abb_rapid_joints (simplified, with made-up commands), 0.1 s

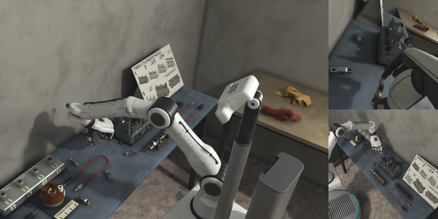R joints -17 40 75 -64 96 103, 703 57 909, 12 -1 -99, -20 -98 -1, 35, tips 22 29 177, 22 107 178, 9 63 89, -14 60 80, -31 59 73. Torso joints 478. Base. Camera -359 993 2146, 47 -66 -59, -77 -64 9
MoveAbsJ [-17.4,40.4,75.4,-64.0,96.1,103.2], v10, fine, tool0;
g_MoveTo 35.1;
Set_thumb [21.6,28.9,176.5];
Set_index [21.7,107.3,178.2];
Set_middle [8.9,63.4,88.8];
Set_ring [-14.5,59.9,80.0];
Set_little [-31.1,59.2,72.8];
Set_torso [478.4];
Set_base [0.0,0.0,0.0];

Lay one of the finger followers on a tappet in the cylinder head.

MoveAbsJ [-15.6,31.4,85.9,-63.5,83.2,97.6], v500, fine, tool0;
g_MoveTo 20.1;
Set_thumb [21.7,38.9,174.7];
Set_index [22.6,96.8,177.0];
Set_middle [9.0,63.3,88.9];
Set_ring [-14.8,60.1,79.8];
Set_little [-30.5,59.1,72.7];
Set_base [-0.1,-0.1,0.0];
